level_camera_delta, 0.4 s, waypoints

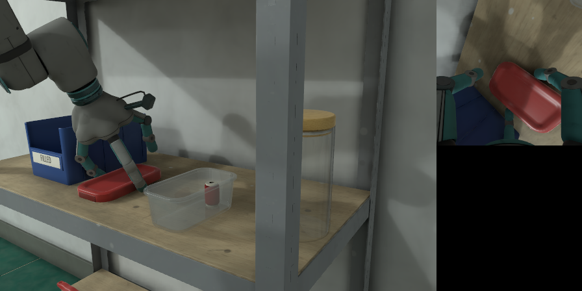R -189 229 781, 28 87 40, -51 48 -71, 120, tips 0 -71 179, 60 34 179, -60 35 179. Camera 265, 0 23 97, 100 2 0

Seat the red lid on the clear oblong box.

R499502498500500500488t500507500i495497500m504498500
